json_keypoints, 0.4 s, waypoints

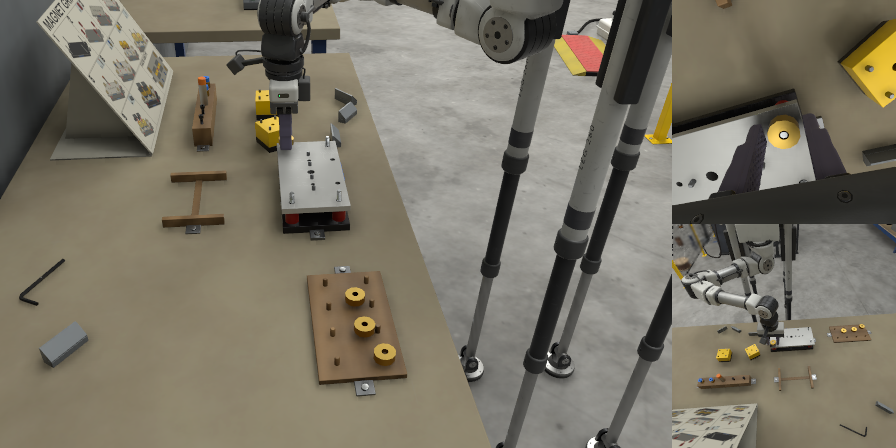R 655 37 70, 0 0 -100, -7 -100 0, 35. Base. Camera 688 1062 608, -10 -81 -58, -99 11 2
{"arm": {"points": [655.1, 36.5, 189.7, 656.5, 64.2, 69.7, 652.9, 9.2, 69.6]}, "base": [0.0, 0.0, 0.000]}

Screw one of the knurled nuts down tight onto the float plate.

{"arm": {"points": [655.1, 36.8, 189.5, 655.2, 47.0, 69.5, 654.3, 26.9, 69.5]}, "base": [-0.2, -0.2, 0.000]}
